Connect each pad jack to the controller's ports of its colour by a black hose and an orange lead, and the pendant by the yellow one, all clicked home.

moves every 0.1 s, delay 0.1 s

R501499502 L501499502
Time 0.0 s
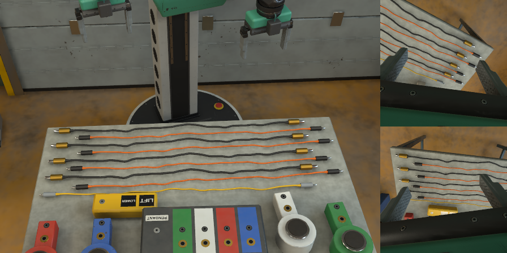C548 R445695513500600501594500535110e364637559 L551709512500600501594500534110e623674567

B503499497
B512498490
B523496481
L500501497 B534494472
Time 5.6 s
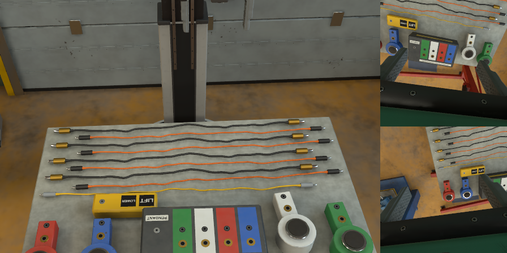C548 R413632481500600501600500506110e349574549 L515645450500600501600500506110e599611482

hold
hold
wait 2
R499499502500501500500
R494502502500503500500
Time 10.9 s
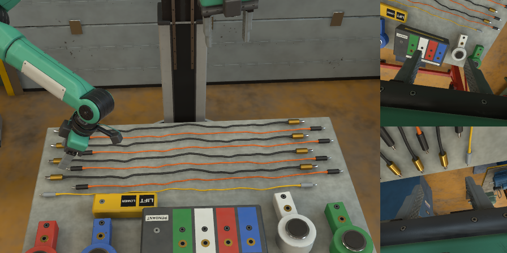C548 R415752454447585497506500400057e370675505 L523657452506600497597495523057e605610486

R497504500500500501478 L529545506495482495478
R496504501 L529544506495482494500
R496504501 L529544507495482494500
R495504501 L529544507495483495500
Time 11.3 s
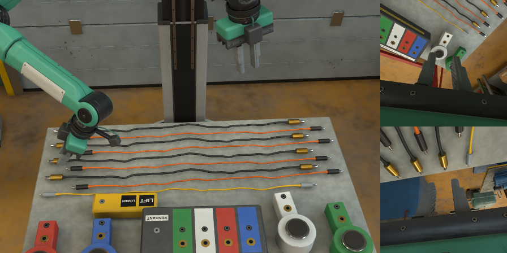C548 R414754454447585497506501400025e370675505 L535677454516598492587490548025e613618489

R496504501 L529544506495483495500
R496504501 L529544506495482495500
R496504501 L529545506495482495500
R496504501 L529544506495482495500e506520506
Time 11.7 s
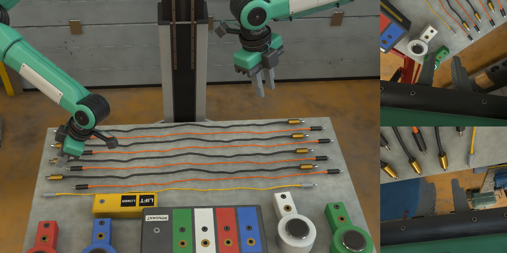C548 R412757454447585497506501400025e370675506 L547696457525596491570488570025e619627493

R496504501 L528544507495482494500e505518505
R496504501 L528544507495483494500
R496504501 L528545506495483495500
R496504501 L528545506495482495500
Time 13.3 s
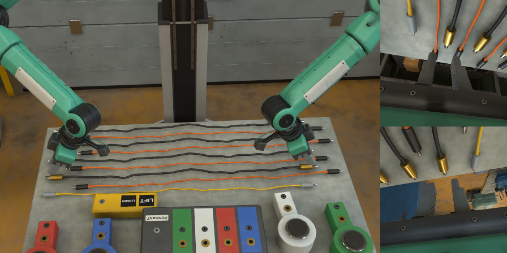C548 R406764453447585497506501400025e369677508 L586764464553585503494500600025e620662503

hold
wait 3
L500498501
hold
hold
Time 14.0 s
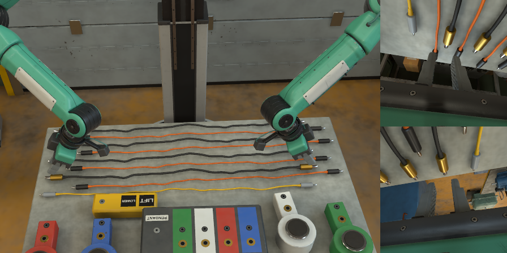C548 R406764453447585497506501400025e369677508 L586764464553585503494500600025e620662503

hold
R502508500499500500500 L499510504
R503516499 L499520505
R503519500 L499523504
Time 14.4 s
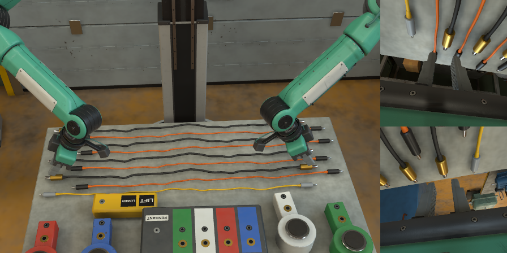C548 R406766453447585497506500400025e369677508 L585767465553585503494500600025e620663503

R501517500 L500519502
R500513501 L500513501
R500508501500499499500 L500508502
R500504501 L500504501
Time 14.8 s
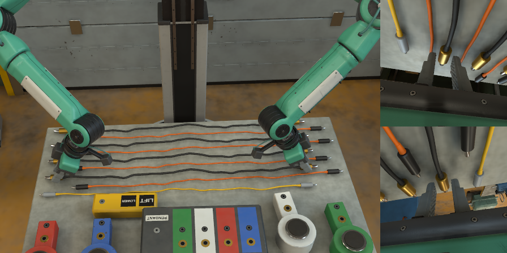C548 R407773453447585497506500400025e373681507 L585774465553585503494500600025e617668503

R500502501 L500502501
hold
hold
R500499501500500500475 L500499501500500500475
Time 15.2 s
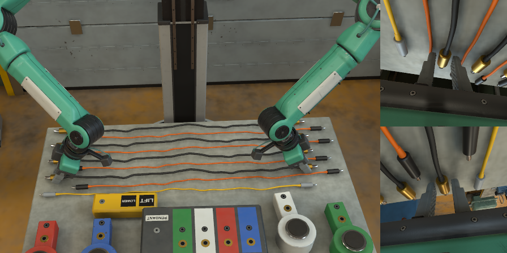C548 R406774453447585496507500400025e373681507 L585775466553585503494500600025e616669503

hold
hold
hold
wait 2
R501486500500502497500 L500486500500498504500
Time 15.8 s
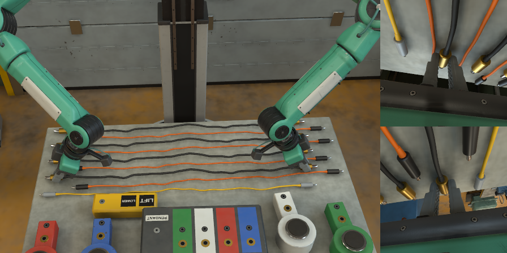C548 R406774453447585496507500400015e373681507 L585775466553585503494500600015e616668503

R501474499500505493500 L500472498500497508500
R501467497500507488500 L500463495499495513500e525475508
R501466496500509485500 L500462494499494516500e527474512
R502465494500510483500 L499461491499493517500
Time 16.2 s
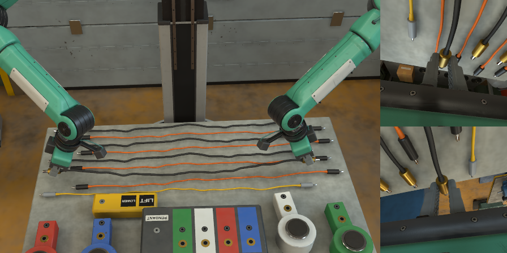C548 R407764452459591500499500400015e368676509 L585764464540591505488500599015e623662506

R502465493500510483500 L498461488499492518500
R503466490499510483500 L497461484499492518500
R503466488499510483500 L496462482499493517500
R505466486499510483500 L494463479499493517500
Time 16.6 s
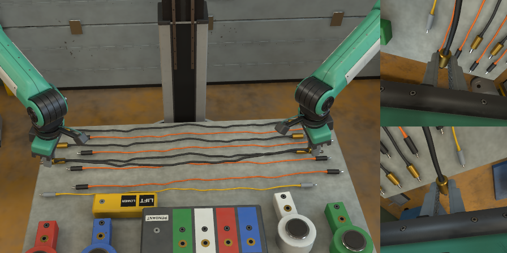C548 R408749448483598505484502401015e359669513 L584747458515599506478497597015e634652513

R505466485499510483500 L493464477498492518500
R506467483498511484500 L492465474498492518500
R508467480498511484500 L491465471498492517500
R511467477498511484500 L488466467498492517500
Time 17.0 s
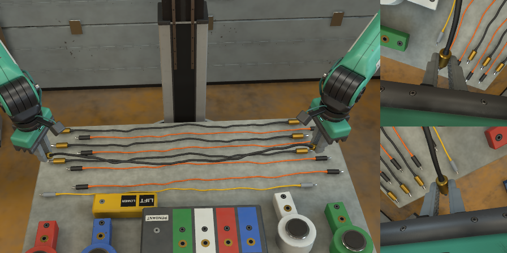C548 R411735441508600504470506405015e355664516 L581732447489599504468493594015e638648517

R512467474497511484500 L485467465497492517500
R515469470496511484500 L481470462497492517500
R519472467495511485500 L477472459496492517500e485502481
R525479464494512485500 L472477457496492516500
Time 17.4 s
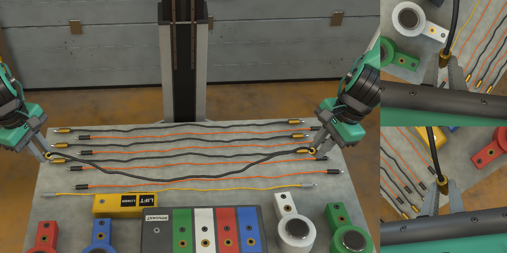C548 R417722428532595497457511410015e355663514 L574719430464593497459487590015e636647514

R530486461493512485500 L468481456495492515500
R535500463492511486500 L463490458493492515500
R537515467490510487500 L461499460491493514500
R535529475488509487500 L460511466490494513500
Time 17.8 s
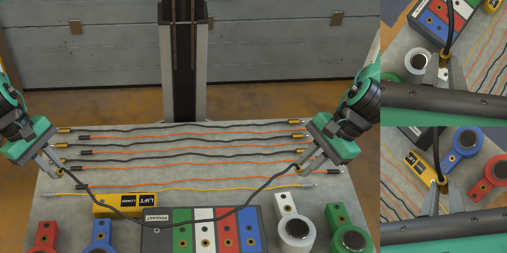C548 R430719412549585482445514417015e362668508 L560713411445582485452484586015e628651505

R530537481486508488500 L460521471489494512500
R523542487484507489500 L463532478487494511500
R518544491483506490500 L469539482486495510500
R512544492483506491500 L478545486484497510500
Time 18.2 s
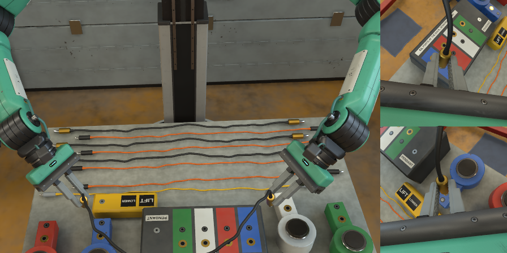C548 R442735404561569460438509422015e370681510 L544723398434568467447490584015e617663500

R508541493484505492500 L486546489484497509500
R504533496488504495500 L493538494489498506500
R502523498493502498500 L498525497494499503500
R500511500 L500511500
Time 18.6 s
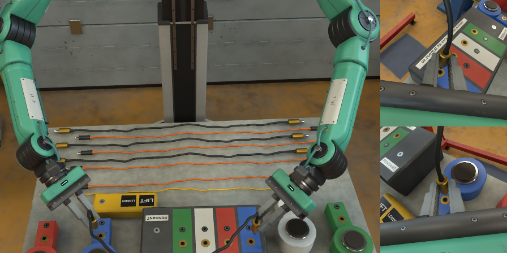C548 R446751400564553444434501425015e380695517 L539740393429553454445499584015e605681503

R500503501
hold
hold
hold
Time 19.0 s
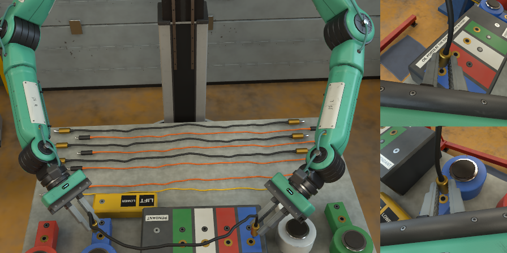C548 R445753400564552443434500425015e382697517 L539742393429552453445500583015e602683504

hold
hold
hold
hold
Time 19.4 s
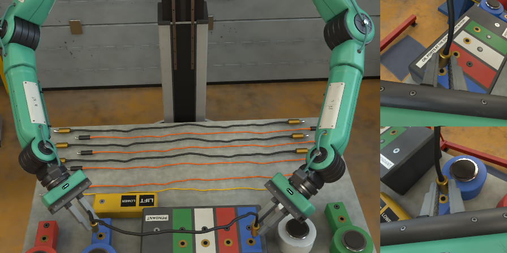C548 R446753400564552444434500425015e382697517 L539742393429552453445500583015e602683504

hold
R503506505 L499507503
R505513508 L498514504
R504513506 L498513504
R502507502500500501500 L498507502
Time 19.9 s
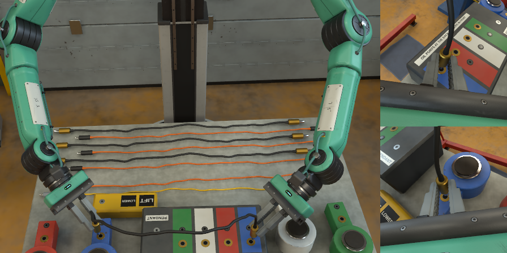C548 R447756402564552444434500425015e384699518 L538745393429552453445500583015e601685504

R502504500 L498504500500500499500
R503504500 L498504500
R501506500 L499506501
R500508501 L500508502
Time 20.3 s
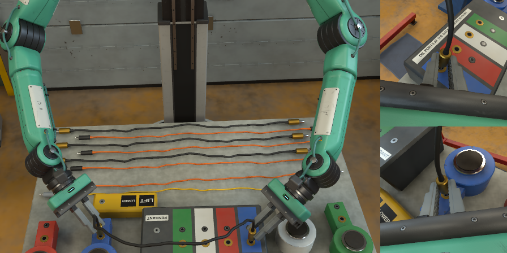C548 R447759402564553444434500425015e386700518 L537749393429553453445500584015e598686503

R500510502501500501500 L500509502
R500512502 L500511502501500498500
R500512501 L500512501
R500508501502500501500
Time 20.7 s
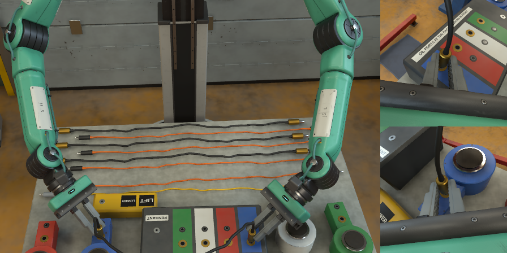C548 R447761402564552443434499425015e388701517 L538750393429552452445501583015e596687503

hold
hold
R501503501501500501500 L501503501501500500500
R501499501501500500510 L500499501501500500510
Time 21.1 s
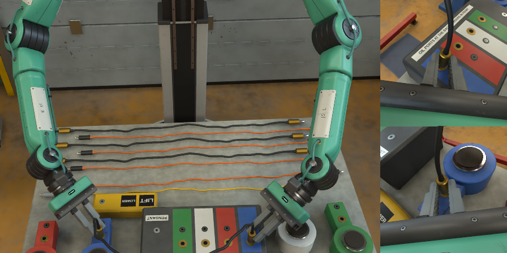C548 R447761401564552443434500425015e388701517 L537751393429553453445501583015e595687503

R501498501500500500507 L500499501501500500507
hold
hold
R500495503 L500494503
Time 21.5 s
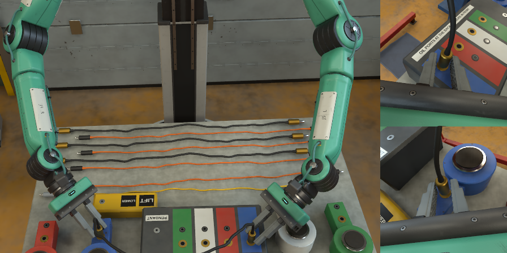C548 R448761401564552443434500425022e387701518 L537751393429553453445500583022e596687503

R502483500 L498482501
R503471497 L496471498
R503476498 L497477498
R502490501 L499491500
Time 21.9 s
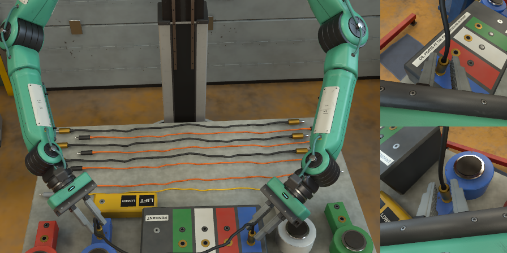C548 R448754401564552443434500425022e384698517 L536745392429553453445500583022e600684503

R501497501
hold
hold
R500499501500500500487 L500498502500500500487
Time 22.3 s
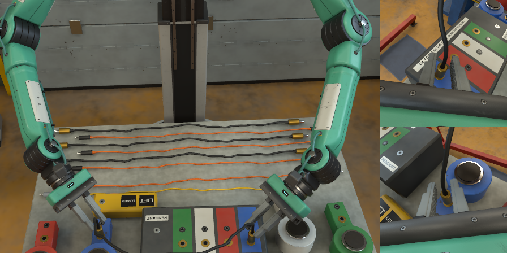C548 R449752400564552443434500425022e382697517 L536743392429553453445500583022e600684503

hold
R501499501
hold
R500500501 L500500501
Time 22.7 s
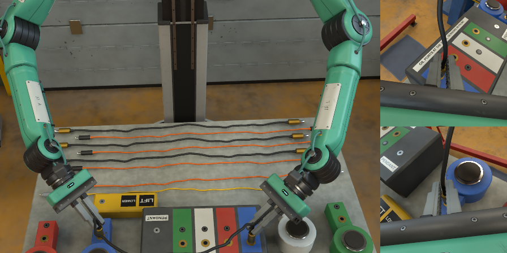C548 R449752400564552443434500425009e382697517 L536742392429553453445500583008e601683503

R500505501501500501500 L500506501500500499500
R500512502 L500512502
R501514502502500502503 L501514502501500498503
R500518503503500503503 L503519503502500497503
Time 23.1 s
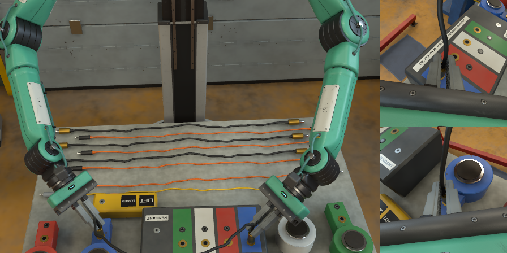C548 R449754400564553444434500425009e384698516 L536744392429553453445500583008e599684502

R500522501503500503503 L501522501503500496496
R501525500503500503495 L499525500
R500525501 L500525500
R498525503 L501525501
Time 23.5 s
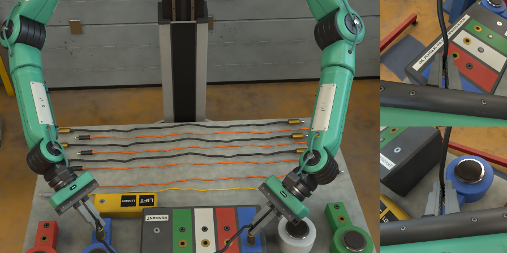C548 R449754400563553443433498425006e386698514 L536744392430553453445501583005e596684501

L501525501
R499524502505499503497
hold
hold
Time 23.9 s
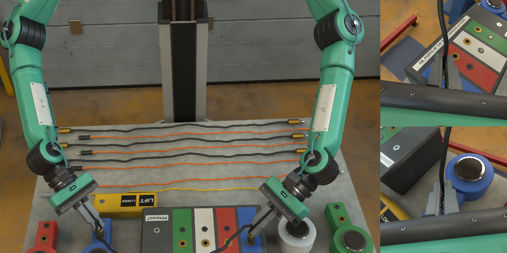C548 R449755400563553443434498425004e386698515 L536744392429552452445501583005e596685501

hold
hold
R500520502504500502508
R500521501
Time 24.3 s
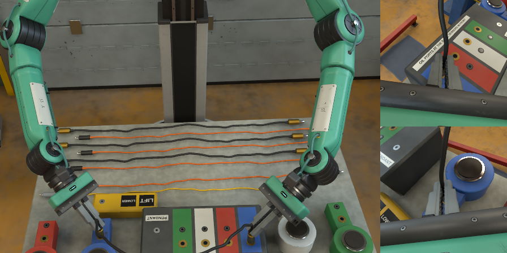C548 R449756401563553443434499425004e386698515 L536744392429553452445501583005e596685501

R501522500 L500524501
R501523500
R499523502 L502524502
R497523504 L504524503
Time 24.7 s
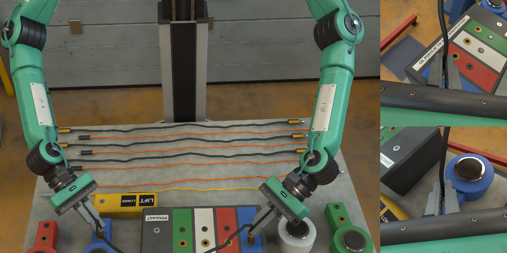C548 R449755400563553443434499425005e387699515 L536744392430553452445501583005e596684501

R499523504 L504524501
R501524503505500504500 L502524500
R500523501 L499520501503500496500
R498523500 L498520504
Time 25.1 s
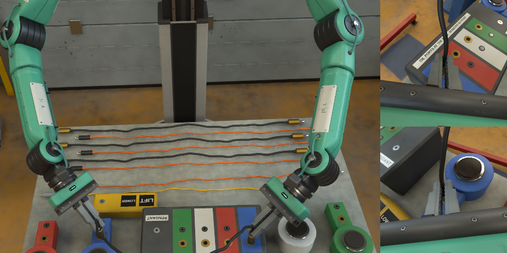C548 R449756400562553443433499426005e386698515 L536746392430554453445501583005e596685501

R499523501 L499520502
R500523502 L500520501
hold
L499520501
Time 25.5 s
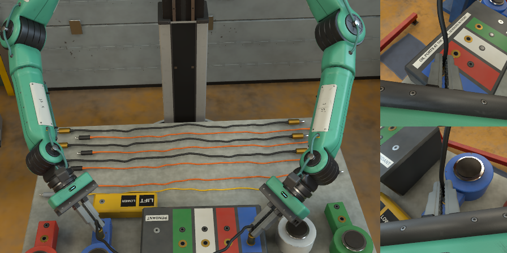C548 R449756400563553443433499425005e386698515 L536746392430554453444501583005e596685501

R500523502504499503500
hold
hold
hold
L499522499
